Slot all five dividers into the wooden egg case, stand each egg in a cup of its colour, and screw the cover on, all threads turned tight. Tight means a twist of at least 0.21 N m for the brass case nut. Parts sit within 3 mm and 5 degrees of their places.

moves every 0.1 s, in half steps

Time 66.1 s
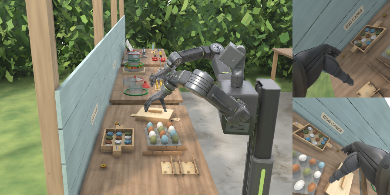C518 R519638730500600500401500512081t513490603i518589604m503590605r489590602l476588586e612589759 L512643633500600500599500489081t513510603i518411604m503410605r489410602l476412586e556585557

R502498499 L502498499
R502494499 L502494499
R503480497e497482500 L502480499e498482501
R503462497e499462498 L503462497e500464500
R503442497e499446498 L503442497e500448500
R503432497e499440498 L503434497e500442500
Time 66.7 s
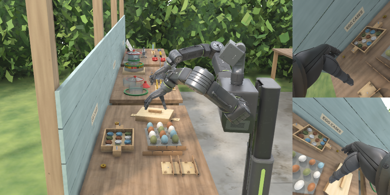C518 R519634730500600500401500511081t513490603i518589604m503590605r489590602l476588586e612584759 L512638633500600500599500489081t513510603i518411604m503410605r489410602l476412586e556581557

R503430497e499438498 L503432497e500440500
R502434499e499438498 L502436499e500440500
R502442499e497440500 L502442499e498442501
R502454499e496444501 L502454499e494446502
hold
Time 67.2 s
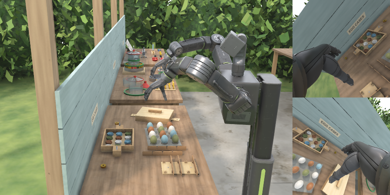C518 R519621730500600500401500511081t513490603i518589604m503590605r489590602l476588586e612573759 L512626633500600500599500489081t513510603i518411604m503410605r489410602l476412586e556569557

hold
hold
L502496499
hold
hold
hold
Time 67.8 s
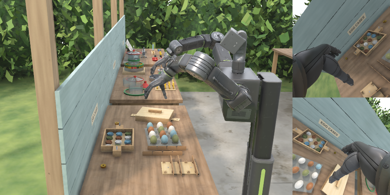C518 R519620730500600500401500512081t513490603i518589604m503590605r489590602l476588586e611570759 L512625633500600500599500489081t513510603i518411604m503410605r489410602l476412586e556567557

hold
Lr500502500
Li501500500m501500500r500521501l501508504
Li502500500r501546487l503534504
Lm502500500r502550465l506552486
Lr502533455l505544465
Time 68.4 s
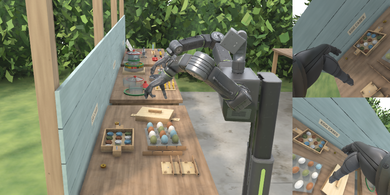C518 R519620730500600500401500512081t513490603i518589604m503590605r489590602l476588586e611570759 L512625633500600500599500489081t513510603i520411604m505410605r491462579l480457583e556567557

Ll503521463
hold
Lr500500496
Lr500500498
Rr500498500 Ll501500498
Ri501500500m501500500r500479500l501492504
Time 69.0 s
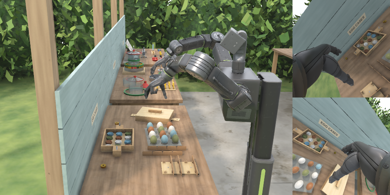C518 R519620730500600500401500512081t513490603i518589604m503590605r489589602l476588586e611570759 L512625633500600500599500489081t513511603i520411604m505410605r492466556l482468552e556567557

Ri502500500r501454487l503466504
Rm502500500r502450465l506448486 Ll500500499
Rr502467455l505456465
Rr501490469l503479463
Rr501499486l500497479
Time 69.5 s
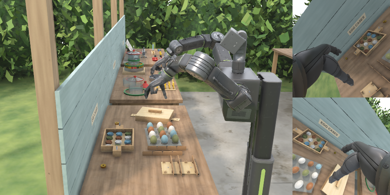C518 R519620730500600500401500512081t513490603i520589604m505590605r491534559l482532556e611570759 L512625633500600500599500489081t513511603i520411604m505410605r492466556l482468550e556567557

Rr500500496l500500493
Rt500503501i500494501m500497500l500500496 L501500492501500502500
R502496499t500509501i500488501m500491500 L494504471502500506500
R503494497t500511501i500486501m500488500r500500499 L484510443503502513500
R503494497t500512500i500488500m500488500 L475516407504504520500
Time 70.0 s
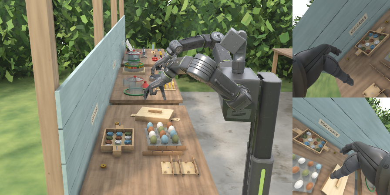C518 R519620730500600500401500511066t513499605i520576606m505580605r492534556l482532550e611570759 L510626628496600501599504488081t513511603i520411604m505410605r492466556l482468550e557568554

Rt500511500i500489500m500488500 L470520379505504525500e551562388
Rt500512500i500489500m500488500 L475524363506504529500e568580374
Rt500514500i500489500m500488500 L481526358505504532500e579610370
Rt500512500i500488500m500488500 L490526356504506533500e593638371
Rt500510500i500494500m500489500 L498528354504504533500e611660383
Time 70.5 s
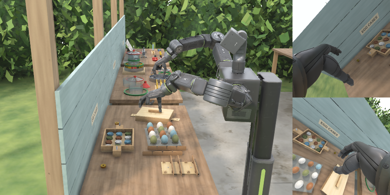C518 R519619730500600500401500511030t513517605i520558606m505561605r492534555l482532550e612570759 L505630602477597506596524485081t513511603i520411604m505410605r492466556l482468550e569586530

Rt500503500i500495500m500495500 L507528352504504533500
Rt500503500m500496500 L517528351504502533500
Rt500501500m500499500 L526528352504502533500
R503498500t501510497i500495498m500494498r500500499l501501499 L535528354504502533500
Rt500503500i500500499m500499500r500499500l501500500 L544528358503502532500e676648506
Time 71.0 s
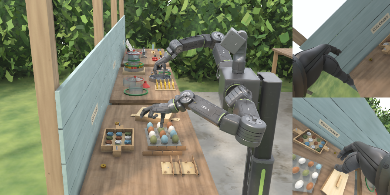C518 R519619729500600500401500511016t513525604i520553605m505554605r492534555l482533550e612570759 L507636573456589510588545483081t513511603i520411604m505410605r492466556l482468550e598618515

Ri500501500r500500501 L549526364503502529500e667624526
Rr500500501 L546522387502502524500
L538516414501500520500
L524510447500500513500
L514504473
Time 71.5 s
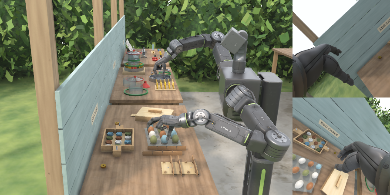C518 R520619729500600500401500511019t513523605i520555605m505555605r492534556l482532550e611570759 L514639555444582512580557483081t513511603i520411604m505410605r492466556l482468550e624635519

hold
hold
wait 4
R504498502
R506498501 L504496502
hold
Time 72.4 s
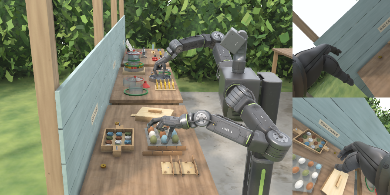C518 R520619730500600500401500512019t513523605i520555605m505555605r492534556l482532550e611570759 L514639554444582512580557483081t513511603i520411604m505410605r492466556l482468550e625636520

hold
hold
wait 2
R503498503
R507502512
R513506528497502500500e519518513
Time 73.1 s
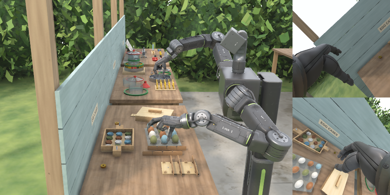C518 R520619730500600500401500512019t513523605i520555605m505555605r492534556l482532550e612570759 L515639554444582512580557483081t513511603i520411604m505410605r492466556l482468550e625636520

R519514549493502501500e532530520
R528526568490502500500e544546528
R534540579487502500500e552564538
R539560579483498501500e553586542
R538582568479492499500e550606545
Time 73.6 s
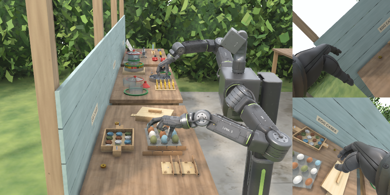C518 R526626744500600491401501512019t513523605i520555605m505555605r492534556l482532550e620580765 L515639554444582512580557483081t513511603i520411604m505410605r492466556l482468550e625636520

R533604543474482500500
R522622508472472500500e516640536
R505634462470460501500e490650529 L502500499
R488638414470446504500e461658519
R473632367472432507500e427656506
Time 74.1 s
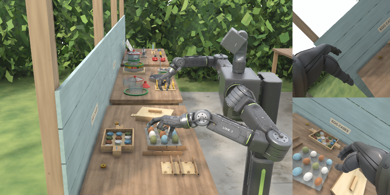C518 R528651740503596472401500489019t513523605i520555605m505555605r492534556l482532550e623607772 L515639554444582512580557483081t513511603i520411604m505410605r492466556l482468550e625636520

R465618322478420511500e399644490
R462598288486410517500e370618475
R470576263494402521500e352588462
R483558260502398524500e340558448
R499544270509398526500e338524439
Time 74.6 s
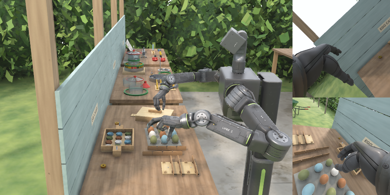C518 R521668699511595470427487433019t513523605i520555605m505555605r492534556l482532550e599631768 L515639554444582512580557483081t513511603i520411604m505410605r492466556l482468550e626636520

R514536291516400529500e346496433
R527532322520406528500e359474430
R534530355523416528500e377460430
R535528391525426524500e397450435
R532526422523438522500e418450441
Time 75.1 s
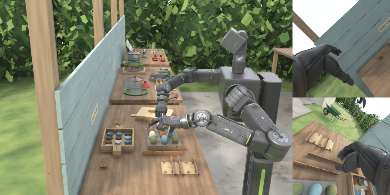C518 R525675667507599490479491403019t513523605i520555605m505555605r492534556l482532550e572627754 L515639554444582512580557483081t513511603i520411604m505410605r492466556l482468550e626636520

R525522448522450518500e438454453
R517518468517464514500e455466462
R512512483512476508500e472476476
hold
hold
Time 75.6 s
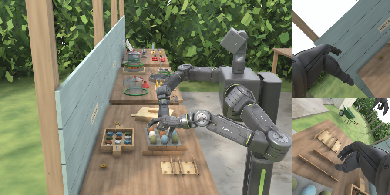C518 R528678662500600500500500400019t513523605i520555605m505555605r492534556l482532550e563620747 L515639554444582512580557483081t513511603i520411604m505410605r492466556l482468550e626636520

hold
hold
R503522503
R501548502
R501572502
R501586502
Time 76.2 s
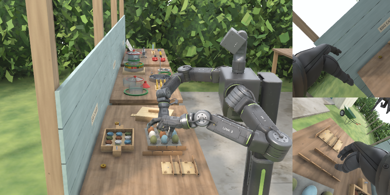C518 R528684662500600500501500400019t513523605i520555605m505555605r492534556l482532550e563623746 L515639554444582512580557483081t513511603i520411604m505410605r492466556l482468550e626636520

R503594503498502501500
R504596502e499544486
R504588502e499540486
R504574502
R503548503
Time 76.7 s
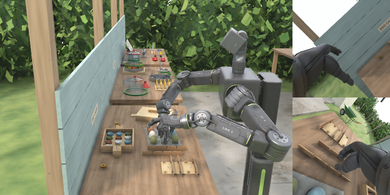C518 R528701662500600500500500400019t513523605i520555605m505555605r492534556l482532550e562632744 L515639554444582512580557483081t513511603i520411604m505410605r492466556l482468550e626636520

hold
R501510502
hold
hold
hold
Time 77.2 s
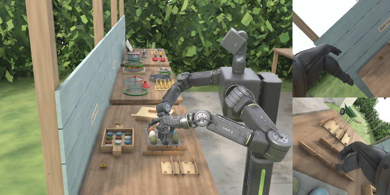C518 R528705662500600500500500400019t513523605i520555605m505555605r492534556l482532550e562634743 L515639554444582512580557483081t513511603i520411604m505410605r492466556l482468550e626636520

R504502505487500506500
R506506511475502510500
R508512516465502514500
R510514518462504516500
R510516518460504517500
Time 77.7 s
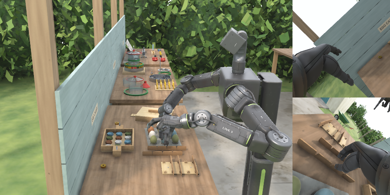C518 R529707663493598482500482402019t513523605i520555605m505555605r492534556l482532550e569639748 L515639554444582512580557483081t513511603i520411604m505410605r492466556l482468550e626636520

R507518518458504519500
R507520518458504519500
R506524513462504516500t500504500i500498500m500497500
R502530506472504513500t500506500i500495500m500495500
R499534498481504508500t500506500m500495500
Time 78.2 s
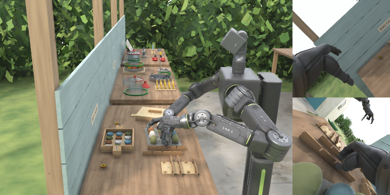C518 R529711665482590459501459409012t513527605i520552605m505552605r492534556l482532550e583652751 L515639554444582512580557483081t513511603i520411604m505410605r492466556l482468550e626636520

R498526494t500505500i500495500m500494500
Rt500505500i500495500m500495500
R502506499498500501500t500505500i500495500m500494500
Rt500500499i500495500m500499500
Ri500495500m500499499
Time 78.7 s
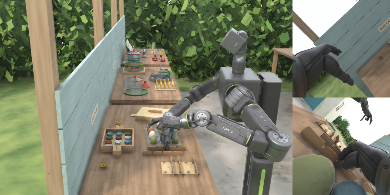C518 R529713664481588456501456410003t513531605i520546606m506547606r492534556l482532550e585656749 L515639554444582512580557483081t513511603i520411604m505410605r492466556l482468550e626636520

Rt500506498i500499499m500496498r500500499
R502500499t501510498i499499499m500495498r500500497l500500498
Rt500509498i499499498
Rt500506499i499497499
Rr500500498l501500498
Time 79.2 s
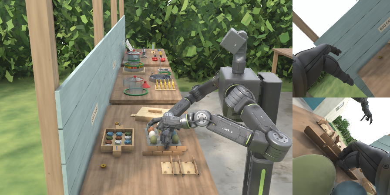C518 R528714664481588456501456410000t513534604i520546605m506546605r492534553l482532548e585656749 L515639554444582512580557483081t513511603i520411604m505410605r492466556l482468550e626636520

Rr500500498
Rr500500498l500500498
hold
hold
R501472502t500506498r500501499l500501499e493480511
R501446502e491464520
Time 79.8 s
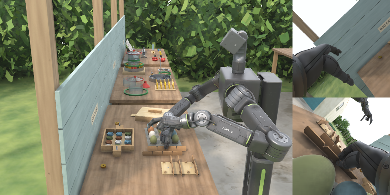C518 R528713664481588456501456410000t513533605i519545605m506546605r492534551l482533546e585656749 L515639554444582512580557483081t513511603i520411604m505410605r492466556l482468550e626636520

R501418502e489450527
R503406503e491444530
R500398513500506497500e496436537
R499398527501514492500
R494416546501526486500
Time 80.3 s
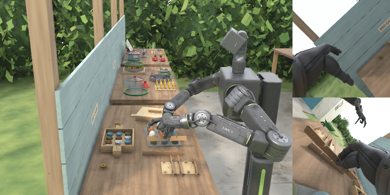C518 R528695665481588458498456410000t513533605i519545605m506546605r492534550l482533545e583644756 L515639554444582512580557483081t513511603i520411604m505410605r492466556l482468550e626636520

R491438562503536482500
R487464573503542479500
R486480577505544478500
R487490578505546478500
R488494580506546479500e530446527
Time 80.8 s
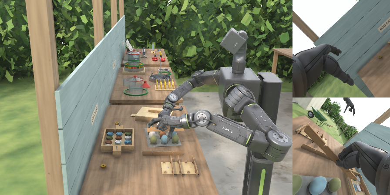C518 R526688679483592465468461414000t513533605i519545605m506546605r492534550l482533545e589633763 L515639554444582512580557483081t513511603i520411604m505410605r492466556l482468550e626636520

R491496580505548481500
R491496580506548482500i500498499m499496498r500501499l500501499
R492498579506548482500
R492498579507548484500
R495498579507550484500
